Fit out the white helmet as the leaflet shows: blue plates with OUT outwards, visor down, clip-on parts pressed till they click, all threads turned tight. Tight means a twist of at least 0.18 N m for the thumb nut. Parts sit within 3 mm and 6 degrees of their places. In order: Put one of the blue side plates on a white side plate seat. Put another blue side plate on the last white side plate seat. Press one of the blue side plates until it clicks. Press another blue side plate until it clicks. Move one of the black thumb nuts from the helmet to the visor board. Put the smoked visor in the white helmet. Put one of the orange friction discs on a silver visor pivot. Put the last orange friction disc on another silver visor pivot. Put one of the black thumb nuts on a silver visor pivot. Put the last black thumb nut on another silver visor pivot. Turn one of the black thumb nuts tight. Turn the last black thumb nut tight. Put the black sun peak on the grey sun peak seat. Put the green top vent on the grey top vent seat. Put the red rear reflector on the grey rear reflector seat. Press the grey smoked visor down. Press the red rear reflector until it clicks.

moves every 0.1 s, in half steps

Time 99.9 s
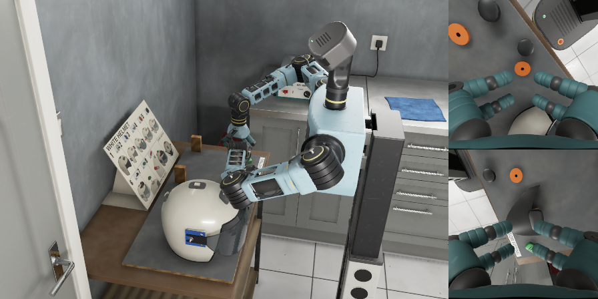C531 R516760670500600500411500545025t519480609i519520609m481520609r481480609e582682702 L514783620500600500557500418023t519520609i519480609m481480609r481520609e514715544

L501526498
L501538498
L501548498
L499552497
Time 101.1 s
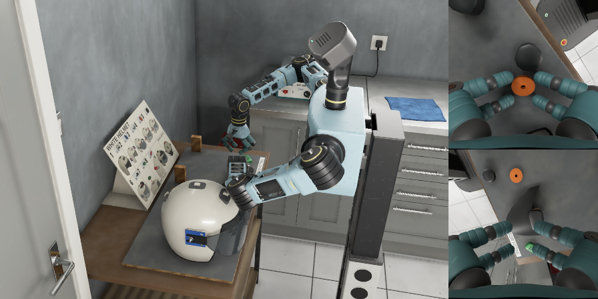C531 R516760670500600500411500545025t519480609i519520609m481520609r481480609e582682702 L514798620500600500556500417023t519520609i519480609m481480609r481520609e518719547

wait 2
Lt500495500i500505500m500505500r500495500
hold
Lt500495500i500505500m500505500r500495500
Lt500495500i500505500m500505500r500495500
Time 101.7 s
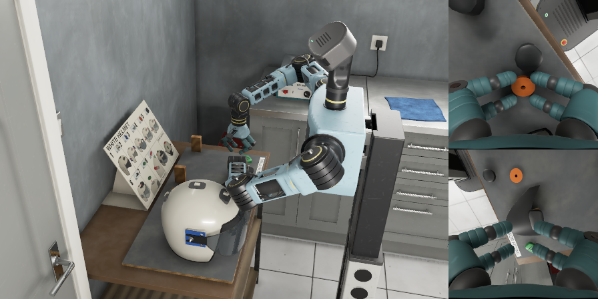C531 R516760670500600500411500545025t519480609i519520609m481520609r481480609e582682702 L514798620500600500557500417014t519515609i519485609m481484609r481516609e519719547

Lt500495500i500505500m500505500r500495500
Lt500495500i500505500m500505500r500495500
Lt500495500i500505500m500505500r500495500
Lt500495500i500505500m500505500r500495500
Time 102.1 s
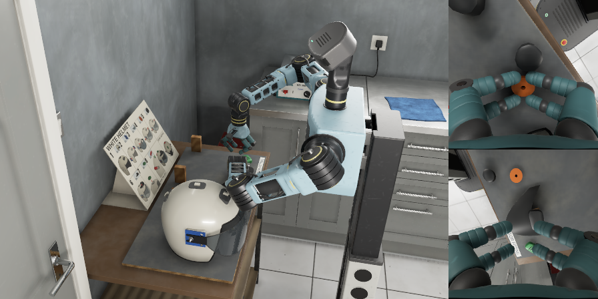C531 R516760670500600500411500545025t519480609i519520609m481520609r481480609e582682702 L514798620500600500557500417004t519510609i519490609m481489609r481511609e519719547

Lt500495500i500499500m500505500r500500499
Lt500495499m500506499r500500499
Lt500498498i500503498m500503498r500498498
Lt500497497i500506497m500505496r500495498
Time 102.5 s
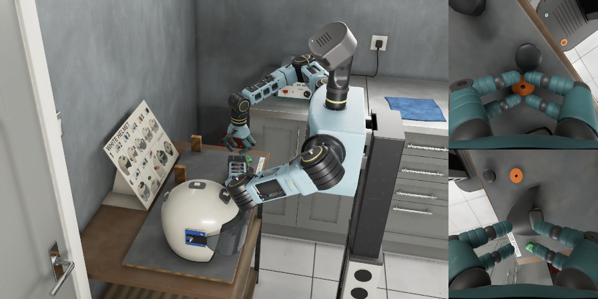C531 R516760669500600500411500545025t519480609i519520609m481520609r481480609e582682702 L514797620500600500556500417003t519509611i519489610m481489611r481511609e518719547

Lt500496496i500506497m500506495r500494497
hold
L501500496
hold
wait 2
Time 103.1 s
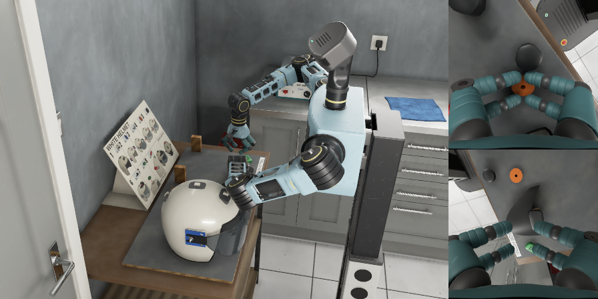C531 R516760670500600500411500545025t519480609i519520609m481520609r481480609e582682702 L514797620500600500557500417002t519509610i519490610m481489610r481510610e518719547

L501494496
L501484498501500498500
L500464500499494496500
L499440504500488494500
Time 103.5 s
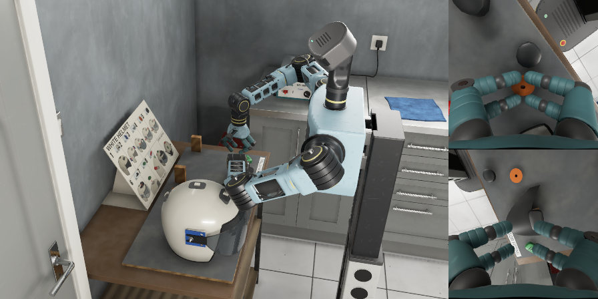C531 R516760670500600500411500545025t519480609i519520609m481520609r481480609e582682702 L514794620501600500558499418002t519509610i519490610m481489610r481510610e518719546

L494410504500476487500
L489382507501466481500
L480360503501456473500
R501500496 L471348498501452468500e468462484
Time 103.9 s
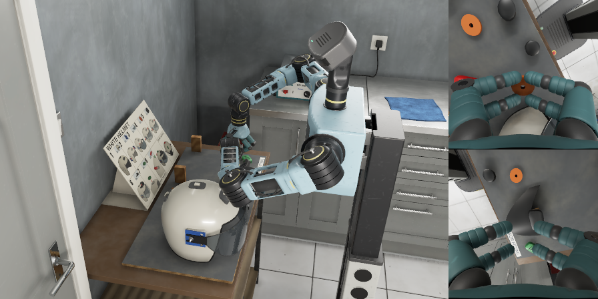C531 R516760670500600499411500545025t519480609i519520609m481520609r481480609e582682702 L512776621511599502571493430002t519509610i519490610m481489610r481510610e513714544

R500506487e490496498 L458344487505450463500e467466473
R499516474 L449346475506450460500
R494532453 L436352460509450457500
R488548434500498500500 L428358446510452455500
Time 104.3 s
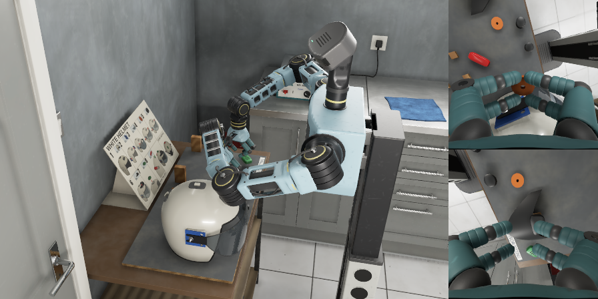C531 R516763665500600500411500545025t519480609i519520609m481520609r481480609e579682701 L504752618530595512585479451002t519509610i519490610m481489610r481510610e508708538

R483568419 L418368432513450454500
R480580414 L416378420513450454500
R483582425 L413390406513446452500
R488574440e439530474 L411404395514444450500
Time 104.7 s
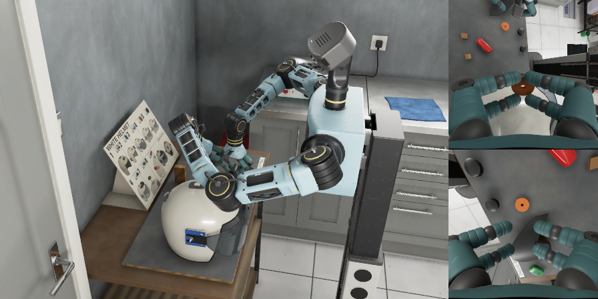C531 R513774654501600500410501544025t519480609i519520609m481520609r481480609e567686697 L493735608545585527588463471002t519509610i519490610m481489610r481510610e503705527

R494558464501500503500e455524477 L411420382514440445500
R499540480e473514486 L414438373511438440500
R501522492 L422460365511438436500
L428482359508438433500
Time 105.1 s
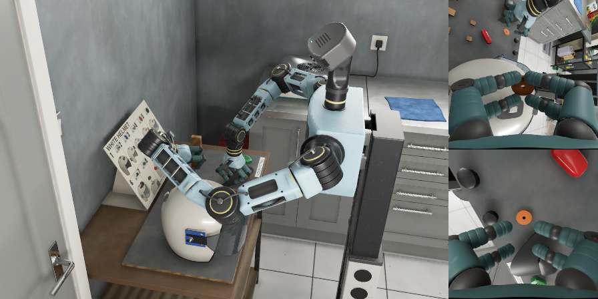C531 R512782650500600500410500544025t519480609i519520609m481520609r481480609e562689694 L478723587557564552576435498002t519509610i519490610m481489610r481510610e503706512

L438506356508440431500
L447528355507440428500
L460552358506442426500
L472572362504444425500
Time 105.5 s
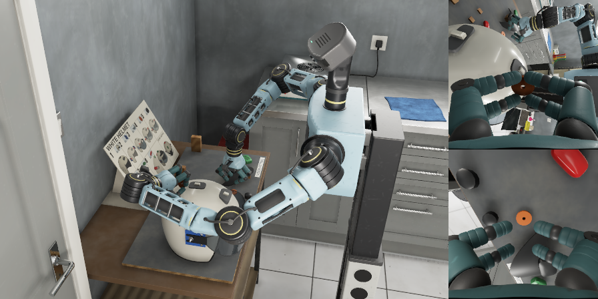C531 R512782650500600500410500544025t519480609i519520609m481520609r481480609e562689694 L469727565556538574542410514002t519509610i519490610m481489610r481510610e509711498

L486592369505446423500
L500606379505448423500
L513620390504450425500
L522628399503452427500
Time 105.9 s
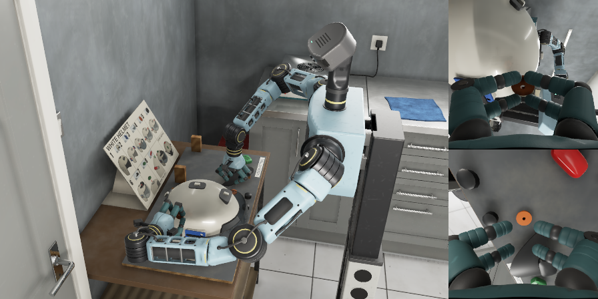C531 R512782650500600500410500544025t519480609i519520609m481520609r481480609e562689694 L468741548545516588502402517002t519509610i519490610m481489610r481510610e518718489

L529626415503456435500
L532614431502460443500
L529590451501468456500
L523564466501478468500
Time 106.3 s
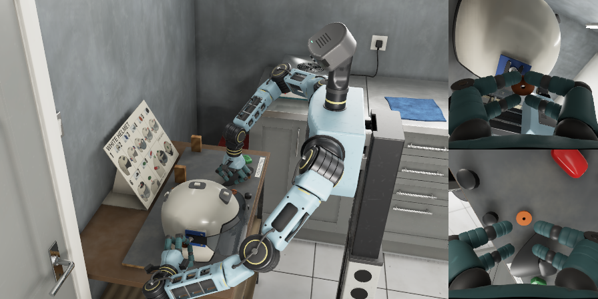C531 R512782650500600500410500544025t519480609i519520609m481520609r481480609e562689694 L472761535525501597464407511002t519509610i519490610m481489610r481510610e526724486

L515538482500488483500
hold
L505506498499498497500
hold
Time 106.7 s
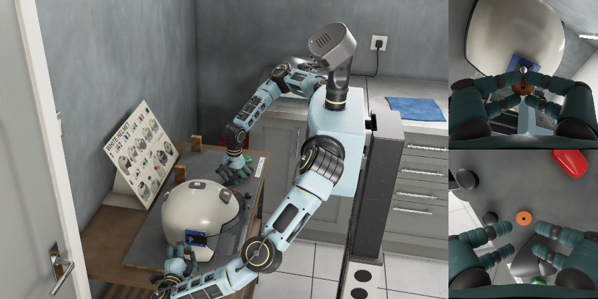C531 R512782650500600500410500544025t519480609i519520609m481520609r481480609e561689694 L473764533522500598458410509002t519509610i519490610m481489610r481510610e527726487

hold
hold
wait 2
R504500501 L503496503
hold
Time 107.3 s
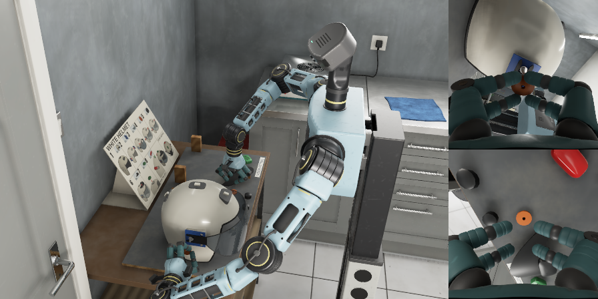C531 R512782650500600500410500544025t519480609i519520609m481520609r481480609e561689694 L473764533522500598458410509002t519509610i519490610m481489610r481510610e528726486

hold
hold
hold
R501506503
R501514503
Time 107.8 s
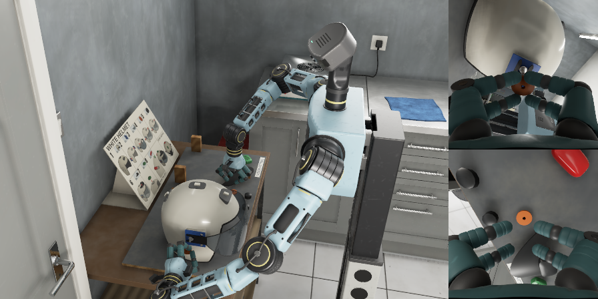C531 R512783650500600500410500544025t519480609i519520609m481520609r481480609e562689694 L473764534522500598458410509002t519509610i519490610m481489610r481510610e528726486

R501526503
R500538500
R499548502
R501552503
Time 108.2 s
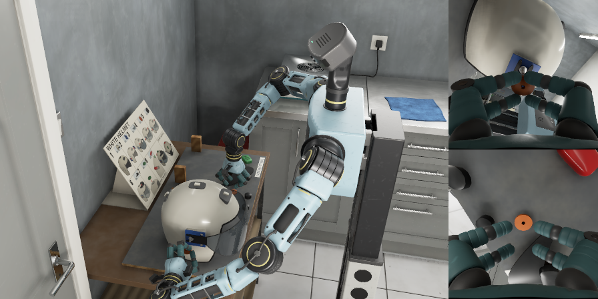C531 R511789650500600500410500544025t519480609i519520609m481520609r481480609e560692693 L473764534522500598458410509002t519509610i519490610m481489610r481510610e528726486

R501550503
R502544501
R503534499
R502526501
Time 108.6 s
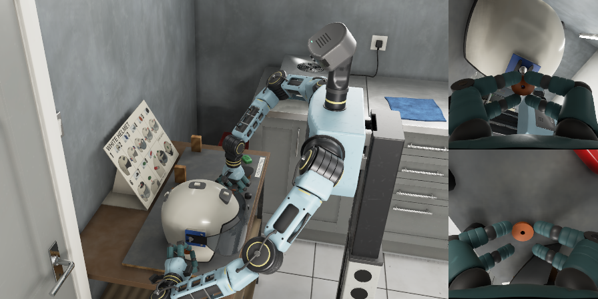C531 R511795650500600500410500544025t519480609i519520609m481520609r481480609e558695691 L473764534522500598458410509002t519509610i519490610m481489610r481510610e528726486

R502518501
R502512501
hold
hold
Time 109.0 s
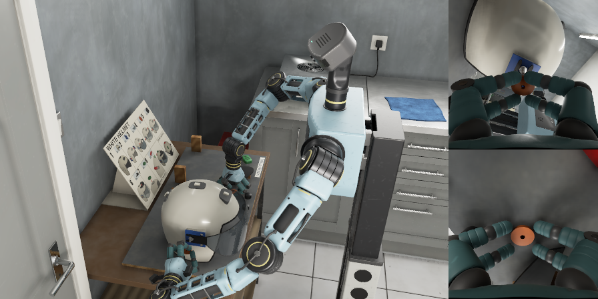C531 R511798651500600500410500544025t519480609i519520609m481520609r481480609e558697691 L473764534522500598458410509002t519509610i519490610m481489610r481510610e528726486

hold
Rt500505499i500495500m500495500r500505500
hold
Rt500505500i500495500m500495500r500505500
Rt500505500i500495500m500495500r500505500
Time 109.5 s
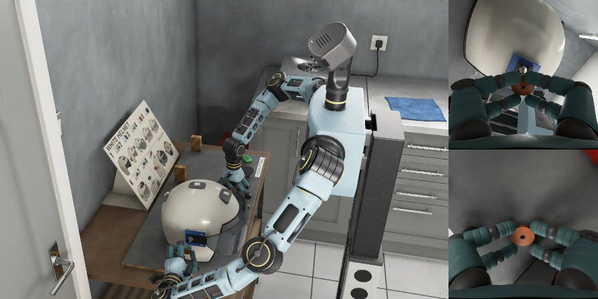C531 R511798651500600500410500544014t519485609i519515609m481515609r481485609e558697691 L473764534522500598458410509002t519509610i519490610m481489610r481510610e528726486

Rt500505500i500495500m500495500r500505500
Rt500505500i500495500m500495500r500505500
Rt500505500i500495500m500495500r500505500
Rt500505500i500495500m500495500r500505500
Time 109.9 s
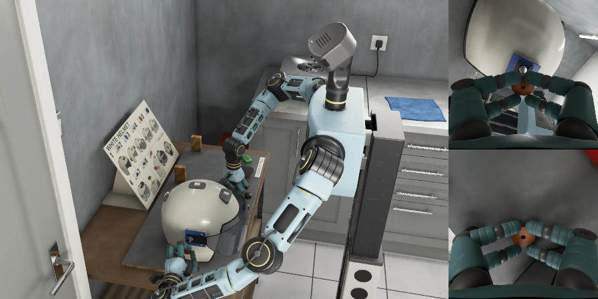C531 R512798651500600500410500544004t519491609i519510609m481510609r481490609e558697691 L473764534522500598458410509002t519509610i519490610m481489610r481510610e528726486

Rt500505500i500497500m500495500r500501500
Rt500505499i500500499m500494499r500500499
Rt500503499i500499499m500496499r500501499
Rt500503497i500496497m500496496r500504497
